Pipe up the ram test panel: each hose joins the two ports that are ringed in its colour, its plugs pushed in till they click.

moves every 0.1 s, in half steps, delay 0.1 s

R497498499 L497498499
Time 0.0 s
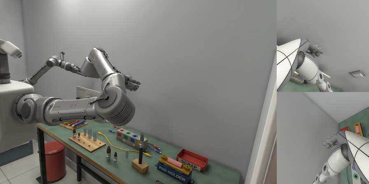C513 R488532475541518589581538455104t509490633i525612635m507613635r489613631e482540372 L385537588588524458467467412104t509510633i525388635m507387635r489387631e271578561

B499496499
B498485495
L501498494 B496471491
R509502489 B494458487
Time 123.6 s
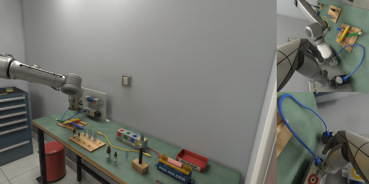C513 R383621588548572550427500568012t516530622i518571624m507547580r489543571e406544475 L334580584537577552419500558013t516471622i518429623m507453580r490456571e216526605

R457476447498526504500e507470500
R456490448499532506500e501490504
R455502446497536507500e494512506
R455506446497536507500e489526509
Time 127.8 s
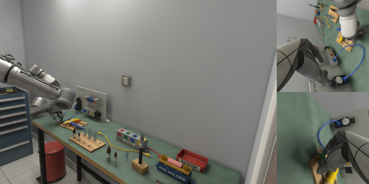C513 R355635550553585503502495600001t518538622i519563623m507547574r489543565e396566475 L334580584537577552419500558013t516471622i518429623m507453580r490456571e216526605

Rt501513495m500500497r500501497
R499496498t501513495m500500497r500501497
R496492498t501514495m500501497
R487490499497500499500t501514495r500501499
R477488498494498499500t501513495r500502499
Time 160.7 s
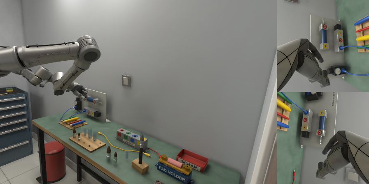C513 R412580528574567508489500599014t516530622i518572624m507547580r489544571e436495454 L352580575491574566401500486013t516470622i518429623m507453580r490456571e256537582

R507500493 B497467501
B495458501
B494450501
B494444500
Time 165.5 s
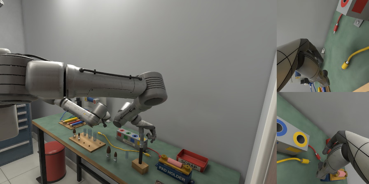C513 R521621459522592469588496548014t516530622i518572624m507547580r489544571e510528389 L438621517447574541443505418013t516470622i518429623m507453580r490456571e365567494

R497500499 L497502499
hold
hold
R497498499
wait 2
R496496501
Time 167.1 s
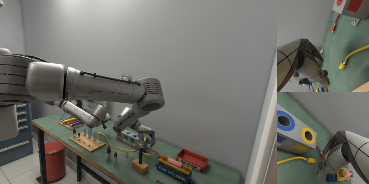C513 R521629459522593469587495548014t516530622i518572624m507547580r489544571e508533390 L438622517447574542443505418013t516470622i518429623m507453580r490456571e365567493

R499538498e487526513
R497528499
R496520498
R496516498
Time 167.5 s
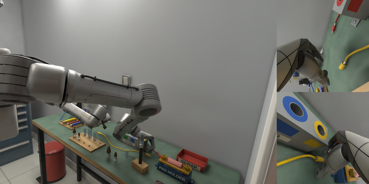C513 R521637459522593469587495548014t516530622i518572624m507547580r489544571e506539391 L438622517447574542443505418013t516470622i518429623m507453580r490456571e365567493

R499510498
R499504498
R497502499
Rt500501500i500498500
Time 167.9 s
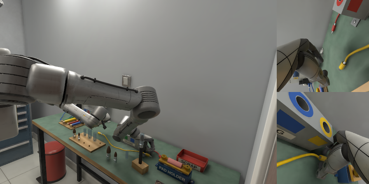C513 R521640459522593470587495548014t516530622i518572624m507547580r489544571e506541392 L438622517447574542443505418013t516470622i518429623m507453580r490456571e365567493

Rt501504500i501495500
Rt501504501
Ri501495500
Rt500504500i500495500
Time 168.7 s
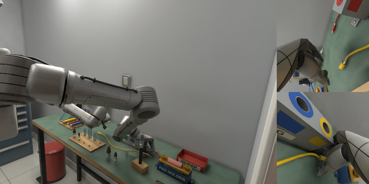C513 R521640459522593470587495548005t517534622i519565624m507547580r489544571e506541392 L438622517447574542443505418013t516470622i518429623m507453580r490456571e365567493

Rt501514495i502485492
Rt501516494i502485492m500500496r500500497
Rt501515495i503485493m500500497r500500497
Rt501514496m500500497r500500497
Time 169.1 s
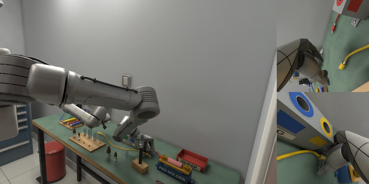C513 R521640459522593470587495548002t518537621i519563622m507547577r489544568e506541392 L438622517447574542443505418013t516470622i518429623m507453580r490456571e365567493

Rt501514496m500500497r500500497
Rt501514495m500500497r500501497
Rt501514495m500500497r500501497
R496498498t501514495i502485492m500500497r500501497
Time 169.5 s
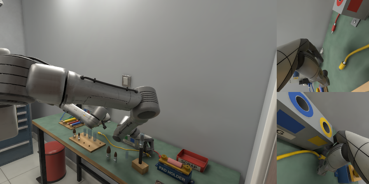C513 R521640459523593470587494548001t518537621i520563623m507547573r489544565e506541392 L438622517447574542443505418013t516470622i518429623m507453580r490456571e365567493

R498494497t501514495m500500497r500501497
R501488490t501511496i503487493m500501497
R502486482t500506498i502492496r500501498
R507488471t500504499i501494497m500501498r500501499
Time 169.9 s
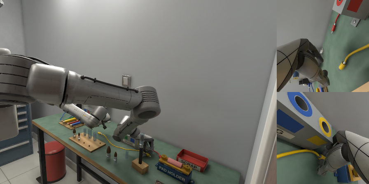C513 R521639459522593470587495548002t518537621i519563623m507547569r489545561e506540391 L438623517447574542443505418013t516470622i518429623m507453580r490456571e365567493

R510492465t500504499m500501499
R509498463t500505499
R507502467t500506499i501493497
R505506475e503502493
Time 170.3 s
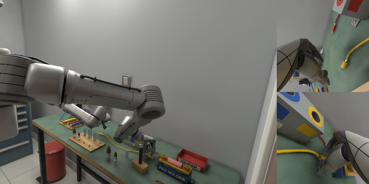C513 R523638452522593470587495548003t517536621i519563623m507549567r489546560e510539385 L438622517447574542443505418013t516470622i518429623m507453580r490456571e365567493

R503508486
R500506493t500507498
R499504496t500505499i501494498
R499500498t500502499i500498499
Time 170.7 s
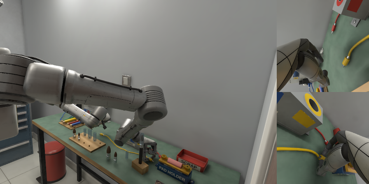C513 R524640448522593470587495548003t517536622i519563623m507549567r489546560e510539383 L438622517447574542443505418013t516470622i518429623m507453580r490456571e365567493

Rt500499500i500501500
hold
R499500498t500499500i500501500
Rt500499500i500501500
Rt499497500i499503500
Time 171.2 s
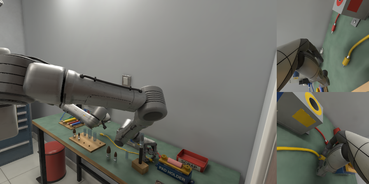C513 R524640448522593470587495548006t517535621i519564623m507549567r489546560e510539383 L438622517447574542443505418013t516470622i518429623m507453580r490456571e365567493

Rt499493500i499508500m500499504r500499503
Rt499492501i499509501m500498507r500499506
Rt499493501i499508500m500498508r500499506
Rt499494501i500503500m500500507r500499506
Rt500498501i500499500m500500506r500498506
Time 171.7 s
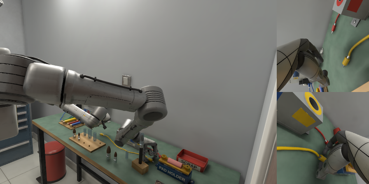C513 R524640448522593470587495548015t516529621i518573623m507547574r489545565e510539383 L438622517447574542443505418013t516470622i518429623m507453580r490456571e365567493

Rt500503500i500496499
Rt500510499i501490497m500500499r500500499
Rt501516496i502486494m500500496r500500497
R497498499t501514496i502487495r500500497
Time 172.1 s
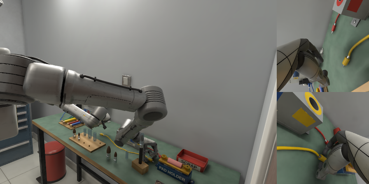C513 R524640448522593470587495548011t516531621i518569622m507547579r489543570e510539383 L438622517447574542443505418013t516470622i518429623m507453580r490456571e365567493

R497492499499498498500t499493502i499508504m499500502r500500503
R497484499496498498500t498490503i498510504m499500502
R497478499491494494500t498489503i498511504m500500502
R496476501486488490500t499497501i499503501m500500502
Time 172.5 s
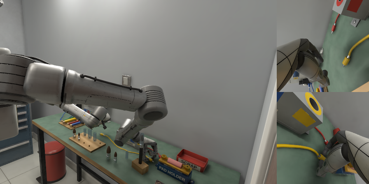C513 R524639448523592469587495549010t517532622i518570623m506547578r489543571e511538383 L438622517447574542443505418013t516470622i518429623m507453580r490456571e365567493

R494482502481484486500i500499500
R495486503477482484500t500502499i500497499
R496490501476480482500e482498541
R496492501476480482500i500499499
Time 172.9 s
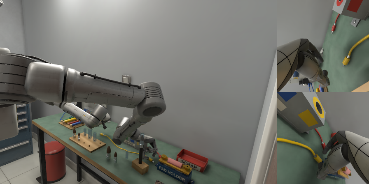C513 R524635448535585460580494559015t516529623i517573624m507546580r489544571e509536387 L438622517447574542443505418013t516470622i518429623m507453580r490456571e365567493

R496492501481486486500
R496494501489490491500
hold
hold
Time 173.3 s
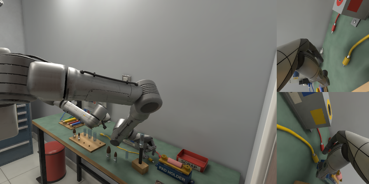C513 R524633448549574454573495569014t516529622i518572623m507547580r489544571e506535393 L438622517447574542443505418013t516470622i518429623m507453580r490456571e365567493

hold
R499500498500502500500 L501504497
R499500498500504500500 L504514495500498500500
R497502499500506500500 L509528489500496500500
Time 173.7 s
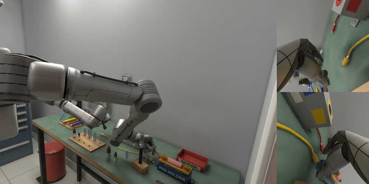C513 R525634448549574454573495568014t516529622i518572623m507547580r489544571e506535393 L439623517447574542443505418013t516470622i518429623m507453580r490456571e365567493

R497504499500508500500 L513538487499494498500
R497506499500508500500 L516542485
R499508498500508500500 L514542488500496500500
R499512498 L509538492
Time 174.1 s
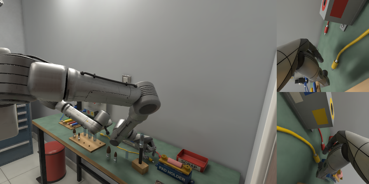C513 R524635448546574451576495564014t516529622i518572623m507547580r489544571e505537394 L442632514446574539446505416013t516470622i518429623m507453580r490456571e370571488

R497516499500502500500 L503532493
R497516499 L499524496
R497514499 L499518498
R497510499 L497510499
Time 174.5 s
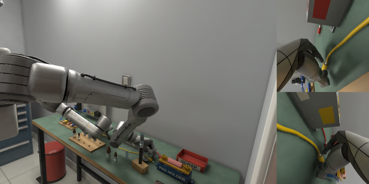C513 R525639448545574450578495563014t516529622i518572623m507547580r489544571e504540395 L443639513445574539447505415013t516470622i518429623m507453580r490456571e373575483

R497504499 L497506499
R499502498
hold
Rt500500501
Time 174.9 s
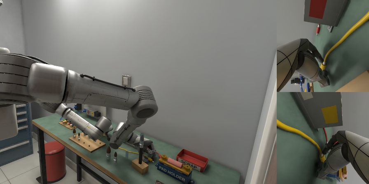C513 R524640448545574450577495563014t516529621i518572623m507547580r489544571e504542395 L443640513445574539447505416013t516470622i518429623m507453580r490456571e373575483

Rt500501501i500499500 Lt500499500i500501500
Rt501504501i501495500 Lt501496500i500504500
hold
R499502498t501504500i501495500 Li500504500
Rt501505500i500495500 Lt501496500i501504500
Ri500495500 Lt501496500i501505500
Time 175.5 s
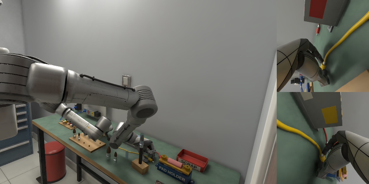C513 R524640448545574450577495563010t516531622i519568624m507547580r489544571e504541395 L443640513445574539447505416009t517468622i518432623m507453580r490456571e373575483

Rt501505500i500495500 Li501505500
Rt501505500i501495500 Lt500496500i500505500
Rt501505500i501494500 Lt500496500i500505500
Rt500502500i500497500 Lt500496499i501505498
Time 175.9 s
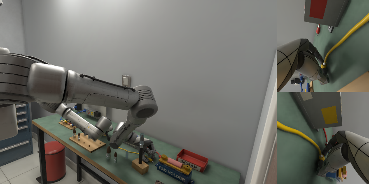C513 R524639448545574451577495563004t517535622i519564624m507546580r489544571e504541395 L443640513445574539447505416004t517465622i519436624m507453580r490456571e373575483

Rt501509497i502489495m500501499r500500499 Lt501486495i503514492m500500497r500500497
Rt502520492i504480488m500500497r500500497 Lt502476490i505523485
Rt503527487i506473481m500500496 Lt503473487i505525483m500500496r500500497
Rt503526488i506474483r500500497 Lt503472487i505525484m500500497r500500497
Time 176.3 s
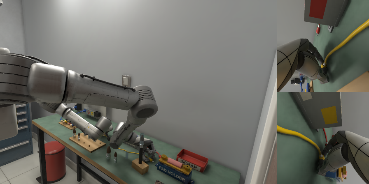C513 R525639448545574451577495563001t517537622i519562624m507547578r489544570e504541395 L443640513445574539447505416002t517464622i519438623m507453578r490456569e373575483

Rt503527487m500500497r500500497 Lt503473487m500500497r500500497
Rt503527487m500500497r500500497 Lt503473487m500500497r500500497
Rt503527487i506474483m500500497r500500497 Lt503472487m500500497r500500497
Rt503527487m500500497r500501497 Lt503472487m500500497r500499497
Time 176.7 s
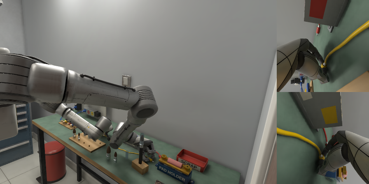C513 R525639448545574451577495563001t517537622i519562623m507547574r489544566e504541395 L443640513445574539447505416002t517464622i519439623m507453574r490456566e373575483

R496498498t503527487m500500497r500501497 L497498499t503472487m500500497r500499497
R496492498t503527487m500500497r500501497e498492508 L497490499t503472487m500500497
R499474498t503528487m500501497 L497472499t503472487m500499498r499499498e503486512
R497454499t502523490i504478487r500501498 L496454498t502477490i504521488m500499498e499476520
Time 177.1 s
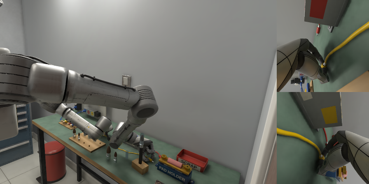C513 R524639448545574451577495563001t517537622i519562623m507547570r489545562e504541395 L443639513445574539447505416001t517463622i519438623m507453570r490455562e373575483

R489432502499494498500t501518493i503483491m500501498r500501498 L495432496500506500500t502483493i503516492m500499498r500499498
R482416505497486499500t501513496i502488494m500501498 L495416496500512500500t501487495i502511495m500499498r500499498
R473404510498478501500t501514495i500486493r500501499e517428486 L492406496500520500500t501486495i502512494r500499499
R468400514500472500500t502517494i500484491m500501500e514424488 L489402495501526502500t502483493i503515492
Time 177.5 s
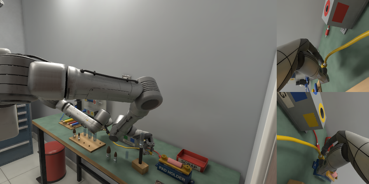C513 R523626449548574453574495567001t517537622i522561624m507548567r489546560e507531393 L443626513448574541443505418002t517463622i519438623m507452567r489454560e370570489

R463398517499466498500t502520491i503481489e512422482 L488400493499530503500t502480491i504518490m500500501
R461398517497464499500t503523490i505479487e510426479 L488398493499532503500t502477490i504520488r500500501
R461400517497464499500t503525488i505476485r500500501e507424478 L488400493499532503500t503475488i505523486
R461406517498464501500t503528486i505474482 L489404495499534503500t503472486i505525484
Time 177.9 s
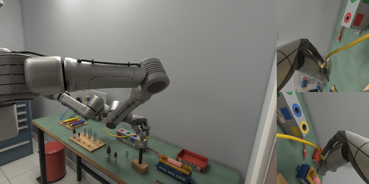C513 R516605453558574465556495583002t517537622i519562624m507549567r489547559e510514389 L442605512457574552426505433002t517463622i519438623m507451567r489453560e362559500

R459422518498464501500t504528486i506474483 L490420492498534501500t503473486i505525484
R456440520498464501500t503528486 L487442492498534501500t503473486
R454462521498462501500t503528486 L487464494501534502500t503473487e456462524
R452480522498462501500t504528486e496482498 L487480494501534502500t503473487
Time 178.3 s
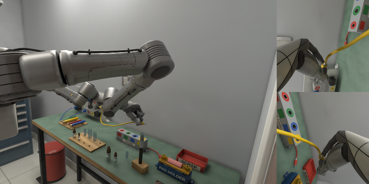C513 R508588457565573481531496595002t517537622i519562624m507549567r489547560e511501383 L440588511471574561411504454002t517463622i519438623m507451568r489453560e352548507

R452490522498462501500t504528486 L487490494498534501500t503475488i505523486
R451494523498462501500t504528486 L487492494498534501500t503474487i505523485
R451494523500462500500t504528486 L486494493500536500500t503472486i505525484
R451494523500460500500t504528486 L486494493500536500500t503475488i505522486
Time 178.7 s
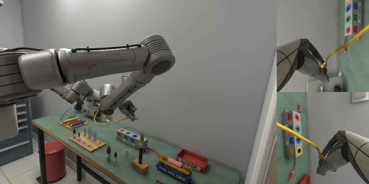C513 R497585463568573499503498600002t517537622i519562624m507549567r489547560e511498382 L438585510487573567403503478002t517463622i519438623m507451568r489453560e342542510

R451494520498460501500t504528486e499496498 L486494493498534501500t503472486i505525484
R454494521498462501500t504528486e501494497 L487494492498534501500t503473486
R452494522498462501500t504528486e498498501 L487494494498536501500t503472486
R452496522499462503500t504528486 L487494494500536500500t503473486
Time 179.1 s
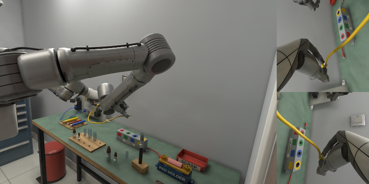C513 R487584469566573518474499597002t517537622i519562624m507549567r489547560e511497382 L437584508504573568400502504002t517463622i520438623m507451568r489453560e330538512

R453496524499460503500t504528486 L487494494500536500500t503473487
R455494523498460501500t504528486e500500500 L487494494498536501500t503473486
R457494521500462500500t504528486e499498503 L488494496498536501500t503473486
R457494521501462502500t504528486e497502507 L488494496498534501500t503473486
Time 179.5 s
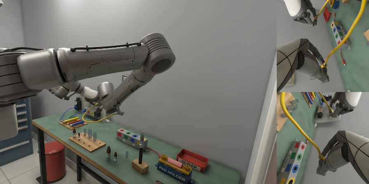C513 R477583475558574535448500585002t517537622i519562624m507549567r489547560e511497382 L435583507522573564405501531002t517463622i520438624m507451568r489453560e319532512

R458494520499464503500t504528486e499504506 L489494495498532501500t503473486
R466496518498470501500t504528486 L491494497498528501500t503473486
R477498513498478501500t504528486 L493496497500520500500t503473486
R484496508499486503500t503526488i505476485 L496496498500512500500t503473487
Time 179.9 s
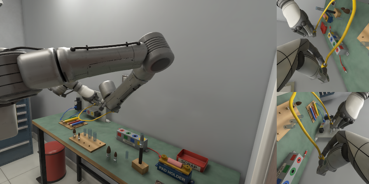C513 R467582480547574548428501569002t517537622i519562624m507549567r489547560e510496383 L433582506536574557415501552002t517463622i520438624m507451568r489453560e311525512

Rt502521491i504481489m500500499r500501499 Lt503477490i504521488m500500499r500500499
R499498498500498500500t502515494i503486493r500501498 Lt502483493i502516492m500499498r500499499
Rt501513495i502488494r500500499 Lt502487495i502511495
Rt502513495 Lt501487494m499500500
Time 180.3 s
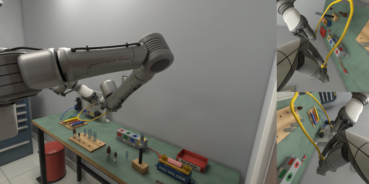C513 R465582482543575551423500564002t517537622i520562624m507549567r489548559e510497383 L433582506539574555418501557002t517463622i519438624m507451567r489453560e310523512

Rt502513495m500500501 Lt501487494m500501501
hold
hold
R499498496
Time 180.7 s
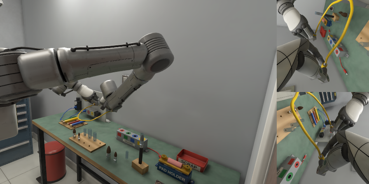C513 R465582482543575551423500564002t517537622i519562624m507549567r489547559e510496383 L433582506539574555418501557002t517463622i520438624m507452567r489452559e310523512

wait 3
B500502500
B501509500
B502518500
B503528500
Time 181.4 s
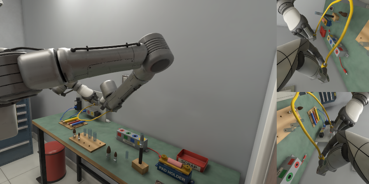C513 R465582482543575551423500564002t517537622i519562624m507549567r489547559e509497384 L432581507538574555418500557002t517463622i520438624m507452567r489452559e309523513

B504537500
B505545500
L494498502500502500500 B505551499
B506557499
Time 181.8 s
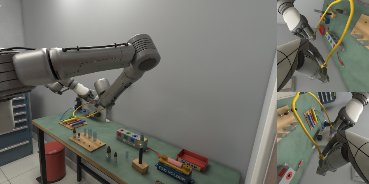C513 R454582493543575551423500564002t517537622i519562624m507549567r489547559e498497395 L421581517538574555418501557002t517463622i520438624m507452567r489452559e298523523

B506562500
B507566500
B507568500
B507569500
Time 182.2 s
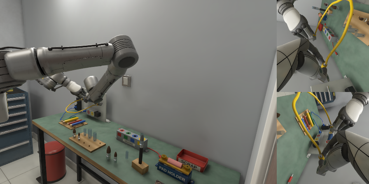C513 R435582510543575551423500564002t517537622i519562624m507549567r489547559e479497412 L402581535539574555418500557002t517463622i520438624m507452567r489452559e279523541

B507568500
R501498497 B507566499
B506563500
B506558500
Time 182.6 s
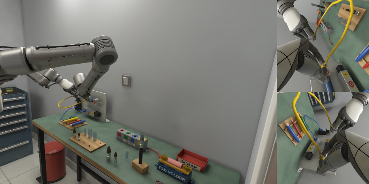C513 R413582531543575551423501564002t517537622i519562624m507549567r489547559e458496432 L380581556539574555418501557002t517463622i520438624m507452567r489452559e258523562

L501498494 B505552500
B505545500
B504538500
B503529500
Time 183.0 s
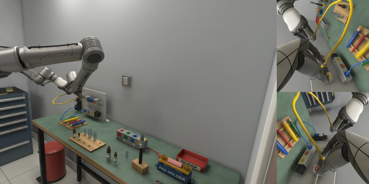C513 R396582547543575551424501564002t517537622i519562624m507549567r489547559e441497448 L363582572539574555418501557002t517463622i520438624m507452567r489452559e242523577

B502519500
B501510500
hold
hold
